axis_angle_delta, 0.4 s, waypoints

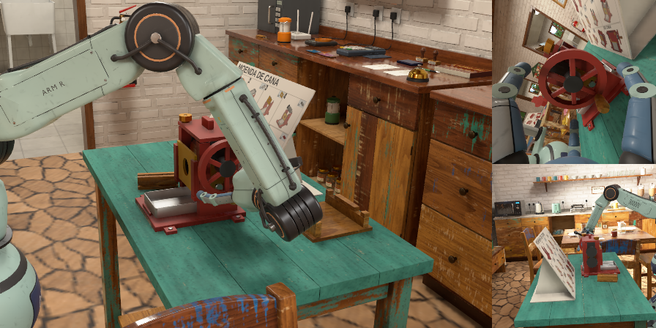R 440 -1 134, -1 100 -8, -3 -8 -100, 140, tips 0 -78 147, 68 39 147, -67 40 146. Base. Camera 27 -997 540, 38 86 -34, 92 -40 2

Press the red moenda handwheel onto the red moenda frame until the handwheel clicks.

position: -0.7 -4.1 2.5; rotation: -1.00 -0.01 0.03 14.2; index: 0.0 0.0 0.0; middle: 0.0 0.0 0.0
base: 0.0 0.0 0.0
